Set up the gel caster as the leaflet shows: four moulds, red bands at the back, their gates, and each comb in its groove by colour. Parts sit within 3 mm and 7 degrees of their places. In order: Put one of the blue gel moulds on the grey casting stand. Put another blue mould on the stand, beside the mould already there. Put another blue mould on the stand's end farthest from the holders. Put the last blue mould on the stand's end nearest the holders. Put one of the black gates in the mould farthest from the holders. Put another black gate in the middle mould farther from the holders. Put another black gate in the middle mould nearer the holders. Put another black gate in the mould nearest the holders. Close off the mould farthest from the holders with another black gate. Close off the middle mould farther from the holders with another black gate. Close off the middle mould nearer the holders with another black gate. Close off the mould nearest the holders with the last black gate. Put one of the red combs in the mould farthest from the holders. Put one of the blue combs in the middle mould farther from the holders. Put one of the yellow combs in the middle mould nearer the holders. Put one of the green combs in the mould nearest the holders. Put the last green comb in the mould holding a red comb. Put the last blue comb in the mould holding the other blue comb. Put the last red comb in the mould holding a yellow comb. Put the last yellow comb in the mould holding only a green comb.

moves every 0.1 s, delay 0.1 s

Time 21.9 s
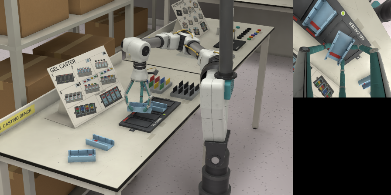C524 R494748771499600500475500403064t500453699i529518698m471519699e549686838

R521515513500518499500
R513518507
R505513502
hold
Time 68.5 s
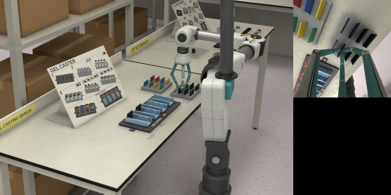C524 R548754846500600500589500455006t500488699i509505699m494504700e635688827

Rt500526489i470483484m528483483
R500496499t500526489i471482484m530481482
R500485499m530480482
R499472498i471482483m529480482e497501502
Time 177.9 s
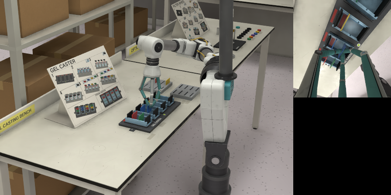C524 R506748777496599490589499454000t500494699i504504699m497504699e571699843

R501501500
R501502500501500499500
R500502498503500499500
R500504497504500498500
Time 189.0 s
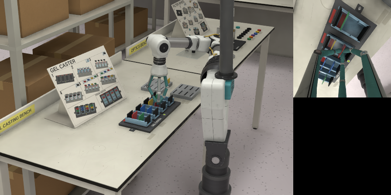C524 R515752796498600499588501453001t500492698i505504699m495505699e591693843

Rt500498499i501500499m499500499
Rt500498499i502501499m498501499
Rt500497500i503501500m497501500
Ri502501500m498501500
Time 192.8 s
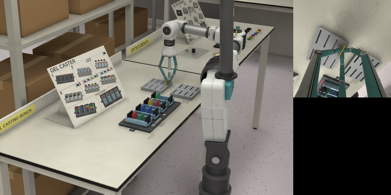C524 R532754876500600500589500454003t500491700i506504700m493504700e613684838

Rt500514495i486491493m512493494
Rt500523490i474484486m524485487
Rt500528487i466479480m532480481
R501496499i468479480
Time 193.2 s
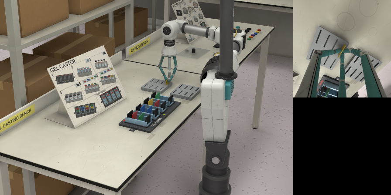C524 R532754876500600500589500454000t500493699i504504699m495504699e613684838

R501485499m532481481
R501472497
R500462491
R498461483
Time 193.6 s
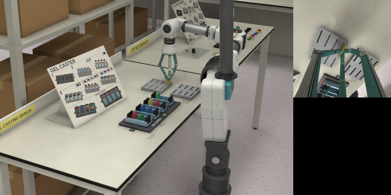C524 R532751876500600500589500454000t500494698i503504699m496504699e613683838

R496471466499500500500
R494484450498500501500e508499497
R494493439497500501500e510499496
R494497435e510499496
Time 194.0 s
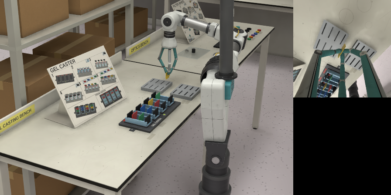C524 R531740867500600499589500454000t500494698i503504699m496504699e614683837

R493498434497500501500e505500498
R493499434497500501500
R493498434496500501500
R494499434
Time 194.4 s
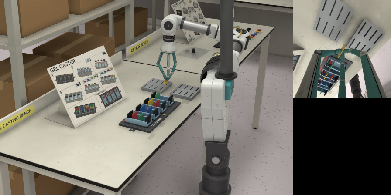C524 R528740844498600497589500454000t500494698i503504699m496504699e617683836

R493500436497500501500
R494502441497500501500i469478480
R496509457
R498515473
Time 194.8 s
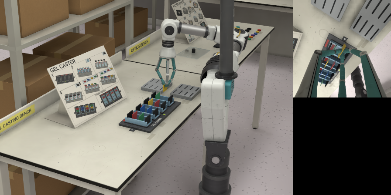C524 R526740822497600494589500454000t500494698i503503699m496504699e615683837

R499514488i468480480
R500509495
hold
hold
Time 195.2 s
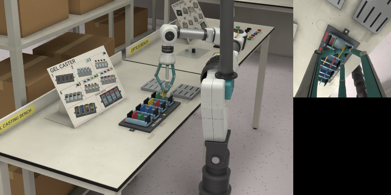C524 R525745815497600493589499454000t500494698i503504699m496504699e614683838

hold
R500500499
R500502499
R500505498
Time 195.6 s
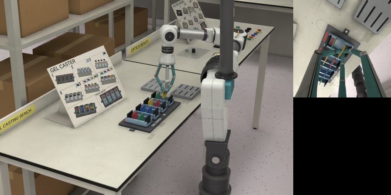C524 R525746816497600493589499454000t500494698i503504699m496504699e614683837

R499507497
R500506497
R500504498
R501502500
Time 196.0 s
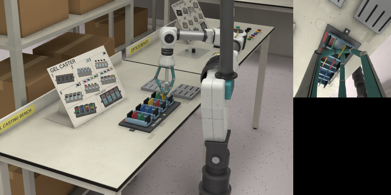C524 R525748815497600493589499454000t500494698i503504699m496504699e614683838

R501501500
R501502500501500499500
R500502498502500499500
R500504497503500498500
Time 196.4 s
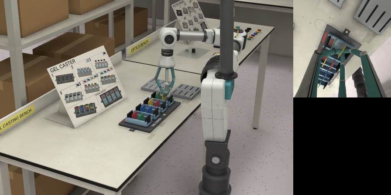C524 R525749816498600493589499454000t500494698i503504699m496504699e614683837

R499504496504499498500
R499505496505500498500
R499504496505500498500
R500503497
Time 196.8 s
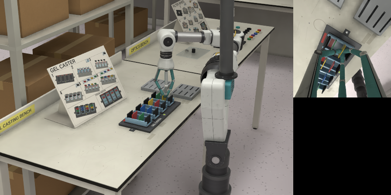C524 R525751815500600498589499454000t500494698i503504699m496504699e611684839

hold
hold
hold
Rt500513495i483489492m517490492
Rt500501500i500500501m500500501
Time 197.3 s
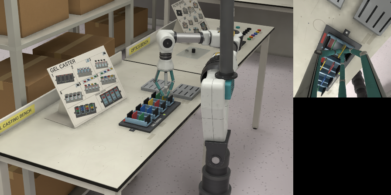C524 R525752815501600500589499454000t500494698i503504699m496504699e609685839

Rt500499500i501500500m499500500
Rt500499500i501500500m499500500
Rt500499499i501500499m499500499
Rt500498499i502501499m498501499
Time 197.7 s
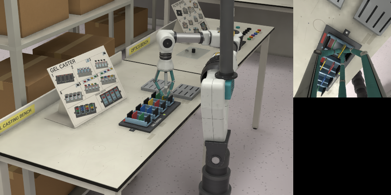C524 R525752815501600500589499454003t500491699i505505700m494505700e609685839

Rt500491500i510504499m492504499
Rt500489501i511505500m491504500
Rt500494501i508503501
Ri502500501
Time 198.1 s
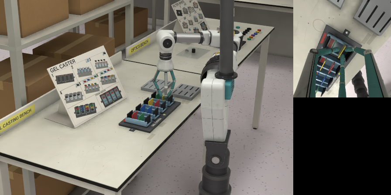C524 R525752815501600500589499454023t500481699i515510699m486509699e609685839

R500491498
R500479498
R499466496
R497457494
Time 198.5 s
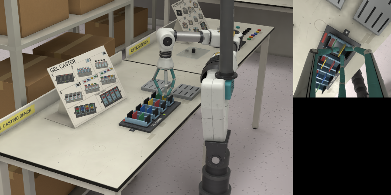C524 R525748815501600500589499454023t500481699i516509700m484510699e609685839

R493454487
R487454479
R484460474500500500500
R484467473
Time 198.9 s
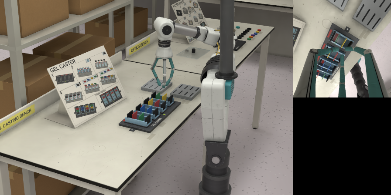C524 R522735812500600500589499454023t500481699i516509700m484510699e601687841

R488477479
R494487487
hold
hold
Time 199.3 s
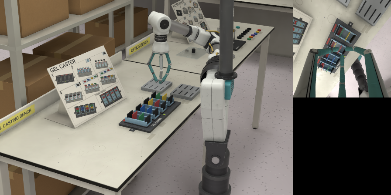C524 R518726804500600500589500454023t500481699i516509700m484510699e588690843

hold
hold
hold
hold
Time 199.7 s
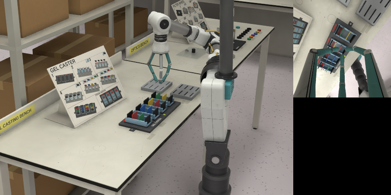C524 R518726804500600500589499454023t500481699i516509700m484510699e587690843

hold
hold
hold
hold
